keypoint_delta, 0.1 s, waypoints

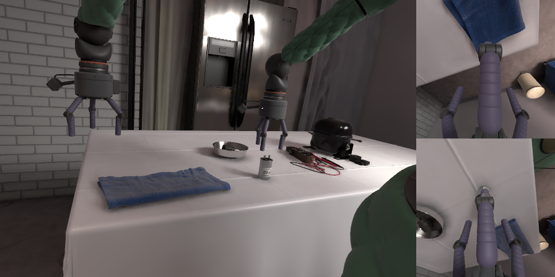R 205 182 767, 0 100 0, 48 0 -88, 74. L -270 149 604, 0 100 0, 49 0 -87, 102. Camera 295, 2 22 97, 100 -9 0

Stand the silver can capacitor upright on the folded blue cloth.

R506503501499501500501501501 L500500500500500500499499500
